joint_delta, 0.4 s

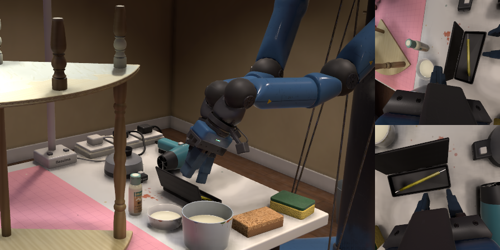R joints -20 33 65 -7 -79 20, 667 -24 34, 34 0 -94, 0 -100 0, 44. L joints -7 47 49 16 -68 -89, 777 71 105, 42 -31 -85, -90 0 -44, 0. Torso joints 601. Camera 1688 1116 663, -62 -72 -30, -76 65 3

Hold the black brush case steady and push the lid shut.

R501504481500515500500 L500513459503526492501
